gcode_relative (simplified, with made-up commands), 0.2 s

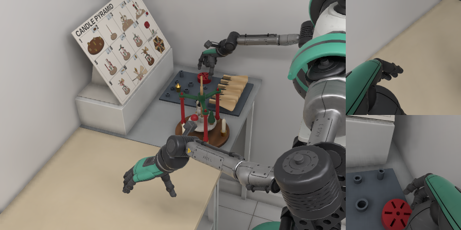R 522 -484 52, 21 22 -95, 72 -69 -1, 53, tips 15 0 124, 15 93 126, 6 44 74, -10 40 66, -22 39 59. L 406 358 227, -1 0 -100, -100 0 1, 96, tips 15 12 123, 21 -106 124, 4 -106 125, -13 -107 122, -28 -104 102. Base. Camera 45 1028 1075, 31 -72 -62, -93 -35 -6

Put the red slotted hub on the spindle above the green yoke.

T1 G91 G1 X-0.3 Y0.5 Z-0.7
